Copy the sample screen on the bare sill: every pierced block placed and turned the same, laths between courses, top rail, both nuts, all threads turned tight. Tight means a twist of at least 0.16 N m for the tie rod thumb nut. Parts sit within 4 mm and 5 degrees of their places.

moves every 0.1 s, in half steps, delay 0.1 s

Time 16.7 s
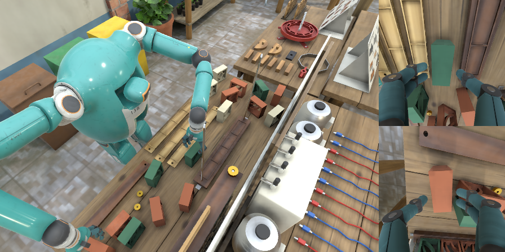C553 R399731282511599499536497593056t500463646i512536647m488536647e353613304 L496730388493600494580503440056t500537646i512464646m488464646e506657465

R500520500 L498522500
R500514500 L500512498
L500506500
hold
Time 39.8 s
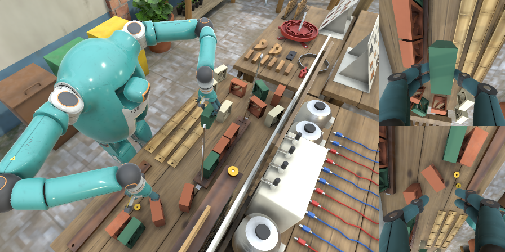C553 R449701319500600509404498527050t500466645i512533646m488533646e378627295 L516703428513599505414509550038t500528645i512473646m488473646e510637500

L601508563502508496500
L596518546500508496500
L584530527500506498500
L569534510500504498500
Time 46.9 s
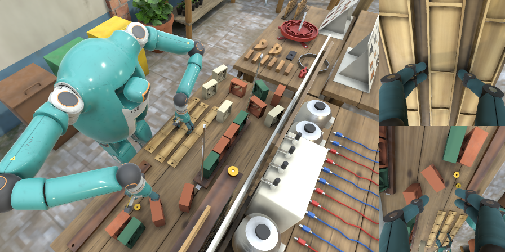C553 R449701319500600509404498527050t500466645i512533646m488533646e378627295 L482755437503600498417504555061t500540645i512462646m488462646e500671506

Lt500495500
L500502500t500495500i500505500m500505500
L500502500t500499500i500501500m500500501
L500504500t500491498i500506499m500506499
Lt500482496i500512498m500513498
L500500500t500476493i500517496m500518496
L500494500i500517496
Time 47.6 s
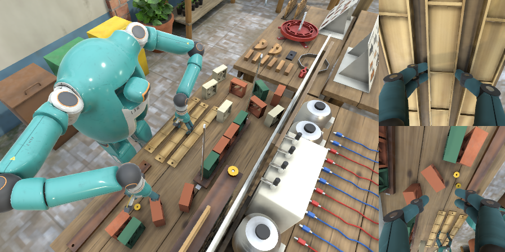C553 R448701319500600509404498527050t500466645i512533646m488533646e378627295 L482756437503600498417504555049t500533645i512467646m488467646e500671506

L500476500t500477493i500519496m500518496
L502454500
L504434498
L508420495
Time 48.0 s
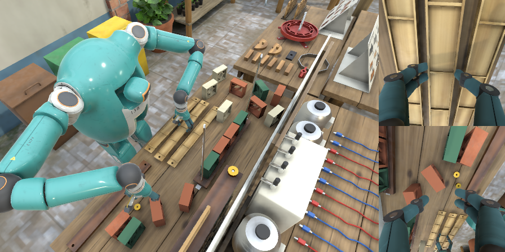C553 R449701319500600509404498527050t500466645i512533646m488533646e378627295 L482749437503600498417504555048t500532645i512467646m488467646e501669507

L517402489
L523386486
L534378481
L540380477
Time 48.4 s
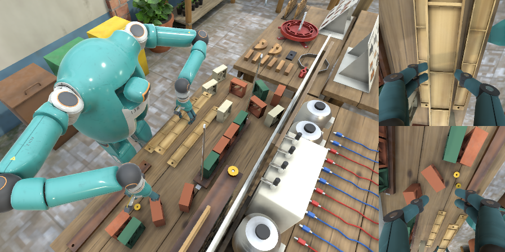C553 R449701319500600509404498527050t500466645i512533646m488533646e378627295 L485730435503600498417504555048t500532645i512467646m488467646e505657507

L542382475502502500500
L544380476
L544382474
L544382474
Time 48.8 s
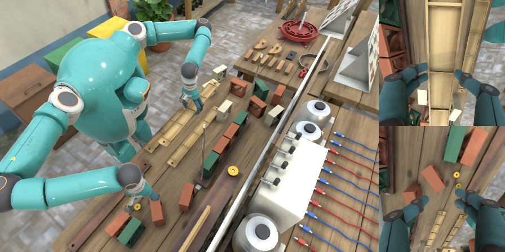C553 R449701319500600509404498527050t500466645i512533646m488533646e378627295 L494704430503600498417504556048t500532645i512467646m488467646e508641505

L544382476
L544380476
L544380474
L545382472
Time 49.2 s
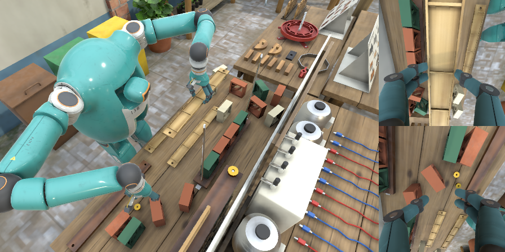C553 R449701319500600509404498527050t500466645i512533646m488533646e378627295 L504675424503600498417503556048t500532645i512467646m488467646e509628501

L549384470e495438461
L551386468500502500500e487424459
L557392465e480414452
L564398459e479422440
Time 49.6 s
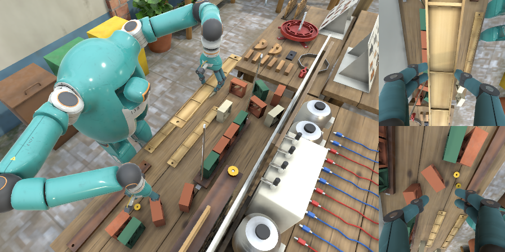C553 R449701319500600509404498527050t500466645i512533646m488533646e378627295 L514650418502600498418503557048t500532645i512467646m488467646e508614493

L572418454e478436428
L574436450500500498500e479456418
L572454452
L562476459
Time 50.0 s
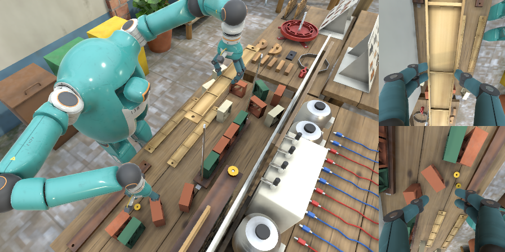C553 R449701319500600509404498527050t500466645i512533646m488533646e378627295 L529633408502600498418503557048t500532645i512467646m488467646e503600478

L540496473500500498500
L521506486
L508508495
L504504500
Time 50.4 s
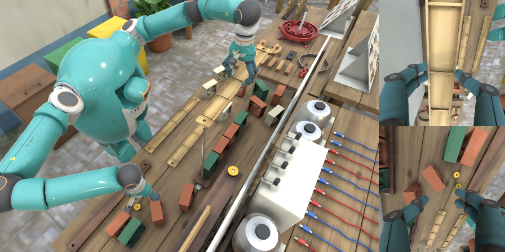C553 R449701319500600509404498527050t500466645i512533646m488533646e378627295 L537632403502600498418503557048t500532645i512467646m488467646e501600466

hold
hold
L500504500498500500500
L498510500
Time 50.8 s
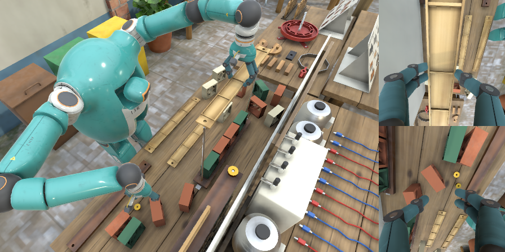C553 R449701319500600509404498527050t500466645i512533646m488533646e378627295 L537632403503600498418504557048t500532645i512467646m488467646e501600466

L498514500
L500514500
L500518500
L500524500
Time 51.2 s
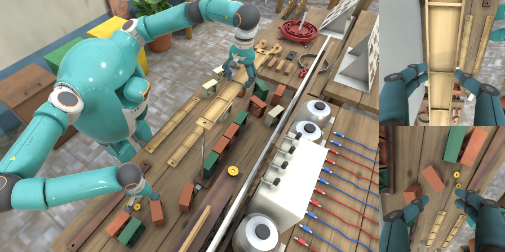C553 R449701319500600509404498527050t500466645i512533646m488533646e378627295 L537635403503600497418504557048t500532645i512467646m488467646e502601467

L500528500
L500528500
L500518500
hold
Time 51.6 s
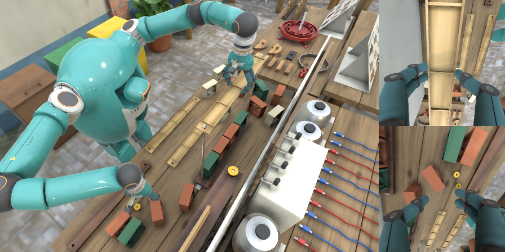C553 R449701319500600509404498527050t500466645i512533646m488533646e378627295 L537641403503600497418504557048t500532645i512467646m488467646e503604469

hold
L498522500
L500550500
L502578500500500502500
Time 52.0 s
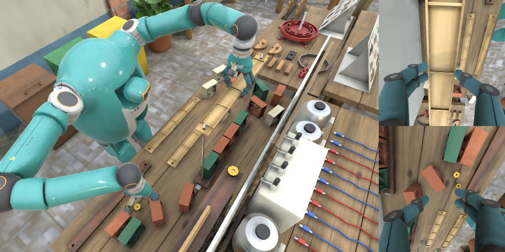C553 R448701319500600509404498527050t500466645i512533646m488533646e378627295 L537643403503600497418504557048t500532645i512467646m488467646e504605470

L500594500
L498604500
L498606500
L500608500498500500500
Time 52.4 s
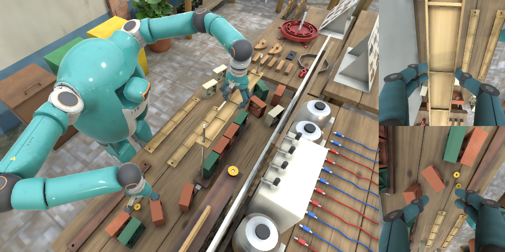C553 R449701319500600509404498527050t500466645i512533646m488533646e378627295 L537665403502600497418503557048t500532645i512467646m488467646e507615473

L500608500e511546511
L500606500
L500604500
L498606500
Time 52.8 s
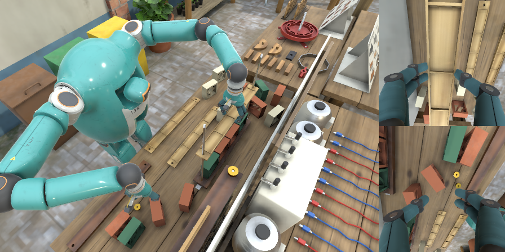C553 R449701319500600509404498527050t500466645i512533646m488533646e378627295 L537689403502600496418504557048t500532645i512467646m488467646e510625475

L498608500
L500606500
L500598500
L500580500
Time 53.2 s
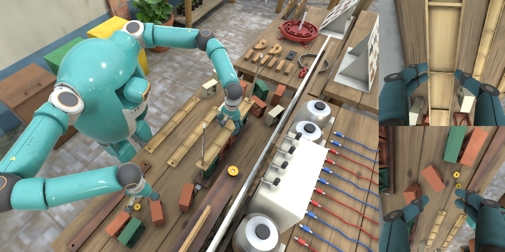C553 R449701319500600509404498527050t500466645i512533646m488533646e378627295 L537712402502600496418504557048t500532645i512467646m488467646e510638474

L500556500
L500538500
L498526500
L500514500
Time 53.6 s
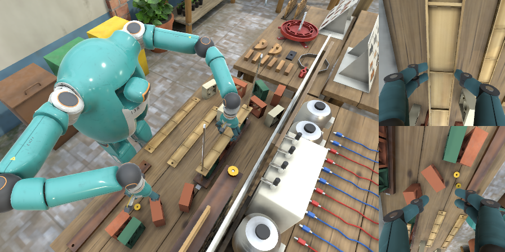C553 R449701319500600509404498527050t500466645i512533646m488533646e378627295 L537723402502600496418504557048t500532645i512467646m488467646e510645473

hold
L500500500
hold
R504502500t500497500i500503500m500503500 Lt500483496i500514497m500514497
R516510505 Lt500494499i500505499m500505499
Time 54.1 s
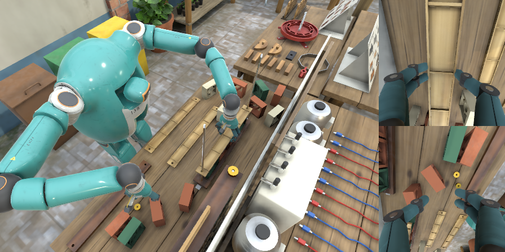C553 R449701319500600509404498527050t500466645i512533646m488533646e378627295 L537724402502600496418504557048t500532645i512467646m488467646e509646472

R531520511 L500498500t500501500i500499500m500499500
R553534518e558532497 Lt500502500i500498500m500498500
R572546524 L500494500t500503500i500497500m500497500
R586554529 L500484500t500504500i500496500m500496500
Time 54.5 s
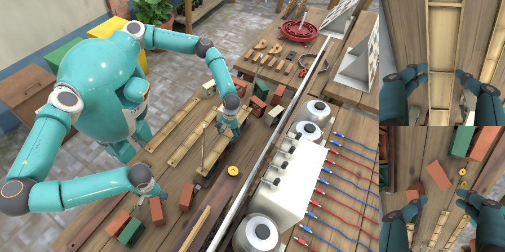C553 R455706321500600510404498527055t500463645i512535646m488535646e385631295 L537724402502600496418504557052t500534645i512465646m488465646e509646472

R590558532 L502474502
R592558532 L503474512500496500500t500503500i500498500m500498500
R586556531 L504480528500490500500t500502500
R574548528 L508482551502484500500
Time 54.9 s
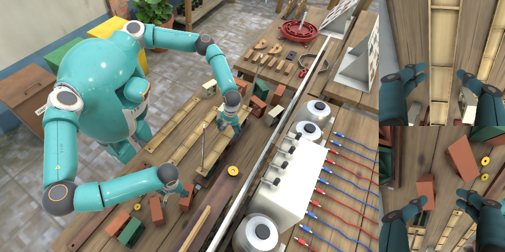C553 R474718328500600510404497526055t500463645i512536646m488535646e405644298 L537720403502600496417504556059t500538645i512462646m488462646e510643474

R556536521 L510480571502478500500
R535526513 L514476592502470500500
R517518507 L517474606502462500500
R506510502500500498500 L520476616502456500500
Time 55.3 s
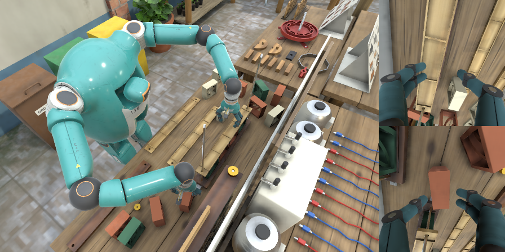C553 R487726333500600510404497527055t500463645i512536646m488535646e418651304 L540715418503600498409504542060t500539645i512462646m488462646e511639487

L524482620504452500500
L528490623504448500500e481476583
L530498621504444500500e480480575
L534506621504442500500e479490564
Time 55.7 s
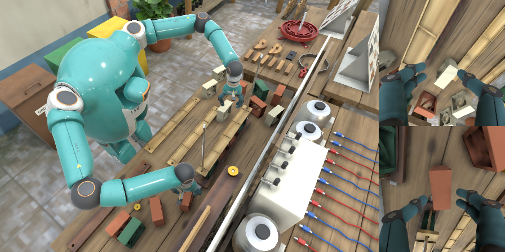C553 R487728333501600510404498527055t500463645i512536646m488535646e418652304 L545711443504600501400504508060t500539645i512462646m488462646e508634507

L536516619506440502500e480498552
L540520618504440502500
L542530616504444502500
L545530614504448500500
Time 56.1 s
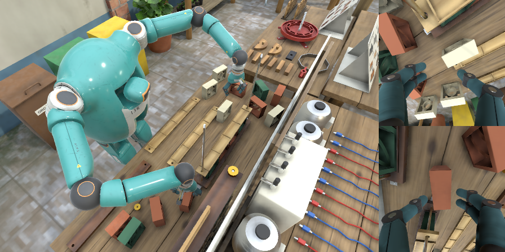C553 R487728333501600510404498527055t500463645i512536646m488535646e418652304 L554715473500600505409502460060t500539645i512462646m488462646e503633519

L547532614504452500500
L547532610504458502500
L547532606504464502500
L540528592502472500500
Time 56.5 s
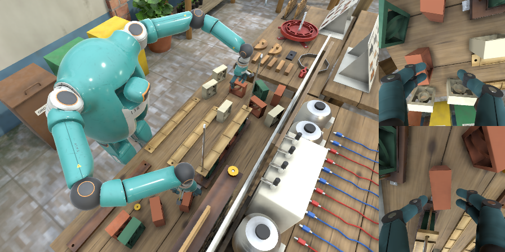C553 R487727333501600510404498527055t500463645i512536646m488535646e418652304 L564722497496600507428502431060t500539645i512462646m488462646e501638523

L532522573502480500500
L522518548502486498500
L510514523
L503508508
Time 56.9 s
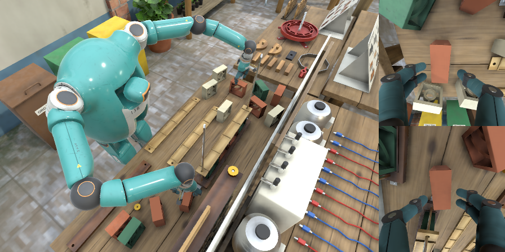C553 R487727333501600510404498527055t500463645i512536646m488535646e418652304 L570727511495600507438502421060t500539645i512462646m488462646e502644520

L502502502500500500500
hold
L500500500
L500502500
R500510500 L500510502t500496500i500503500m500503500
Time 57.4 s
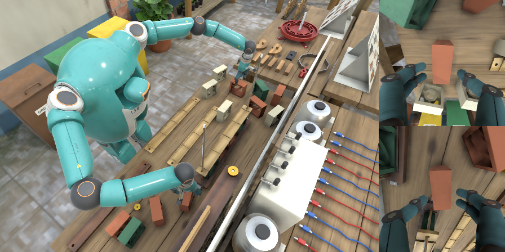C553 R487727333501600510404498527055t500463645i512536646m488535646e418652304 L570727511495600507438502421060t500539645i512462646m488462646e503645520

R500520500 L500522502t500498500i500502500m500502500
R500526500 L500528500t500495500i500504500m500504500
R502526500 L500528498t500500501i500501500m500501500
R500522500 L500520500
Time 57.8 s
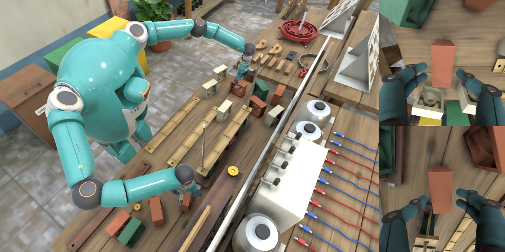C553 R487730333501600510404498527055t500463645i512536646m488535646e418654304 L570731511495600507438502421056t500537645i512463646m488464646e503647519

R500514500 L500514500t500502500
R500506500 L500506500
hold
hold
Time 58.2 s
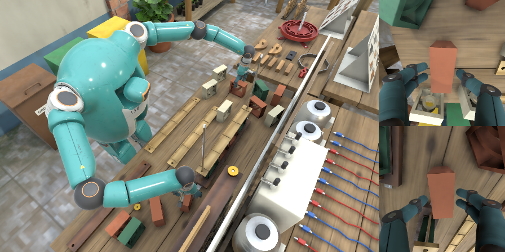C553 R488734333501600510404498527055t500463645i512536646m488535646e419655305 L570735511495600507438502421055t500537645i512464646m488465646e503650518

hold
L500502500t500492500i500508500m500508500
Lt500488500i500512500m500512500
L500502500t500488500
L500502500t500495499i500504499m500504499
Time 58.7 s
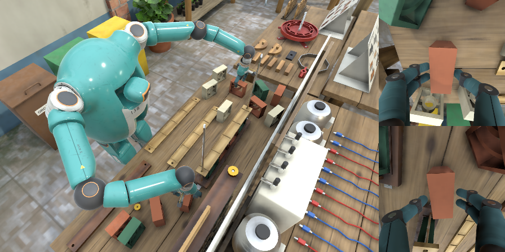C553 R488734333501600510404498527055t500463645i512536646m488535646e419655305 L570735511495600507438503421041t500530645i512471647m488471647e503650518

L500504500t500488496i500509497m500509497
Lt500479492i500515495m500515495
L500500500t500478492i500516495m500516495
L500494500t500478493i500517496m500517496
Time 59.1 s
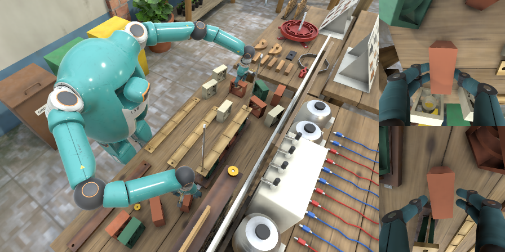C553 R487734333501600510404498527055t500463645i512536646m488535646e419655305 L570735511495600507438503421039t500528645i512472646m488473646e503650517

L500484498502498500500
L498470496
L492460481500490500500i500518495m500518495
L481456464498480500500
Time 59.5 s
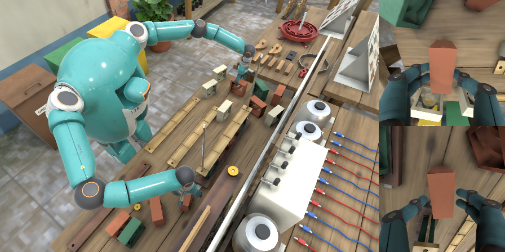C553 R488734333501600510404498527055t500463645i512536646m488535646e419655305 L569731511495600508439503420038t500528645i512472646m488473646e503648518

L471442439498468502500
L462428423500460502500e497444514
L455420410498452502500e497442510
L452420406498448504500e496450506
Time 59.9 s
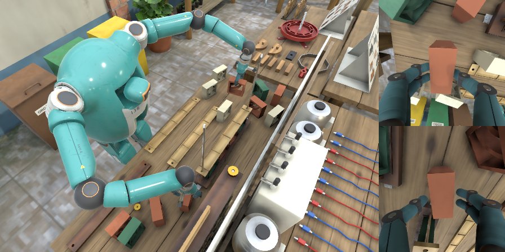C553 R488734333501600510404498527055t500463645i512536646m488535646e419655305 L564721499493600506457502410038t500528645i512473646m488473646e502638523

L454422406498444504500e498458498
L454426402496442502500e501462494
L457432396496438502500e503468486
L457442392496434502500e510474475
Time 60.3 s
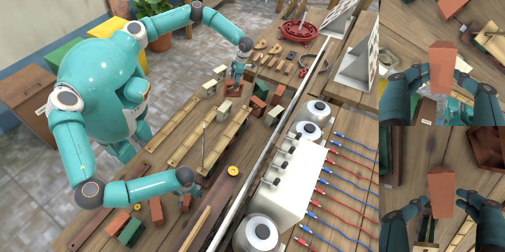C553 R488734333501600510404498527055t500463645i512536646m488535646e419655305 L553702476491600499501500400038t500528645i512473646m488473646e501628523

L462454380496432502500e515480463
L468468375496434502500e522488448
L479484372496440502500e528500432
L489496373496444500500e527502422
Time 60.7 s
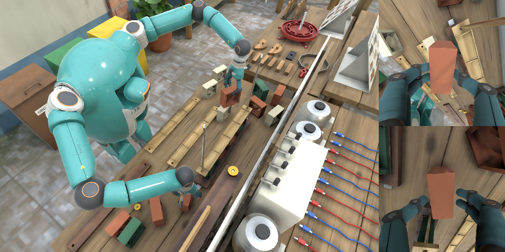C553 R487734333501600510404498527055t500463645i512536646m488535646e419656305 L545694450491599493548498412038t500528645i512473646m488473646e504624515

L494504375496450500500e523504414
L496508381498456500500
L500510400498464498500
L501512420498472498500
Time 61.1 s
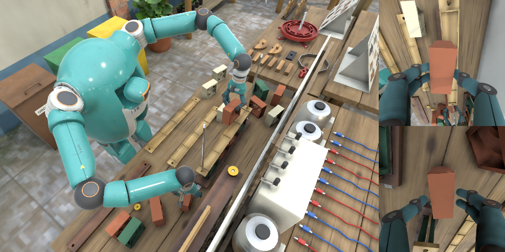C553 R488734333501600510404498527055t500463645i512536646m488535646e419655305 L544695424495599489575496434038t500528645i512473646m488473646e509625497

R500500500 L502512450498482498500
L502510474498492500500
L501506492
hold
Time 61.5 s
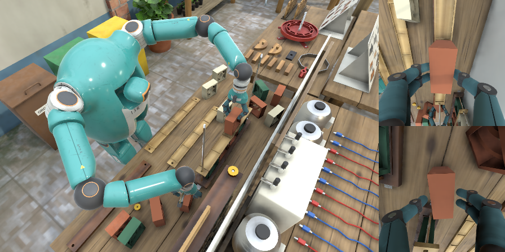C553 R488734333501600510404498527055t500463645i512536646m488535646e419655305 L544698414497599487582496443038t500528645i512473646m488473646e510628487

hold
hold
L500502500
L500506500498500502500
L498508500
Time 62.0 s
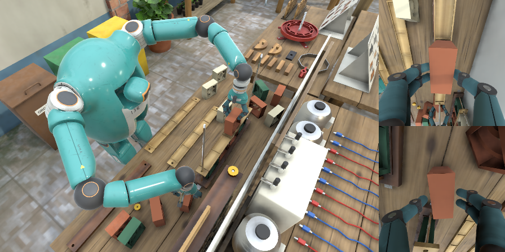C553 R488734333501600510404498527055t500463645i512536646m488535646e419655305 L544699414497599487582495443038t500528645i512473646m488473646e510628487

L500506500
L500502504
L499500508
L500502504504500502500
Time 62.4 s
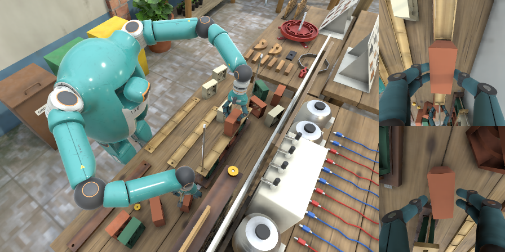C553 R488734333501600510404498527055t500463645i512536646m488535646e419655305 L544701414496599486582496443038t500528645i512473646m488473646e511629487

L502506498508500505500
L505506490510502505500
L507506487510502505500
hold
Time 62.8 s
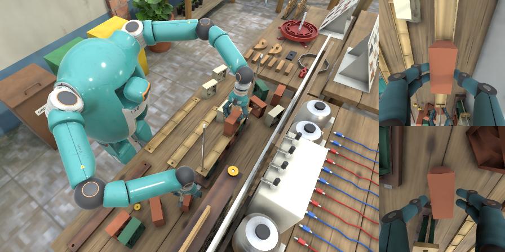C553 R488734333501600510404498527055t500463645i512536646m488535646e419655305 L545702414493599491582500443038t500528645i512473646m488473646e511630483

hold
L500500500502500500500
hold
L500500500500500500500
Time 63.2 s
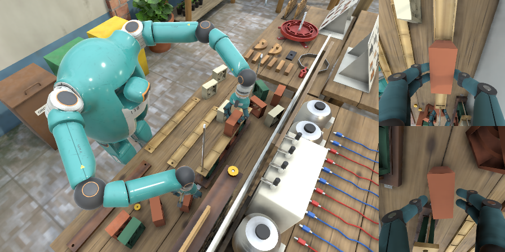C553 R488734333501600510404498527055t500463645i512536646m488535646e419655305 L545702413492599493582503442038t500528645i512473646m488473646e510631479

Rt500504500i500496500m500496500 L500502500t500484495i500513496m500514496
R500500500t500512500i500488500m500489500 Lt500494499i500505499m500505499
R500502500m500489500 L500500500t500501500i500499500m500499500
Rt500503500i500498500m500498500 Lt500502500i500498500m500498500
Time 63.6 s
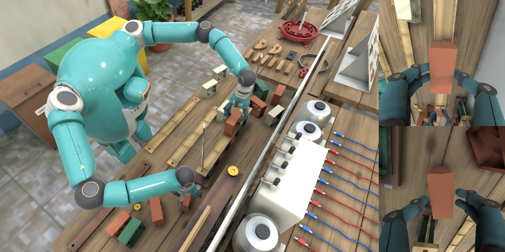C553 R488734333501600510404498527052t500465645i512534646m488534646e419655305 L545702413492599494582503442038t500528645i512472646m488473646e510631479

R500502500t500509498i500494499m500494499 L500496500t500503500i500497500m500497500
R500504500t500517494i500487496m500487496 L500484500t500504500i500496500m500496500
Rt500522492i500483495m500483495 L500472502t500507500i500494500m500493500
R500500500t500520493 L499470512500502500500m500495500
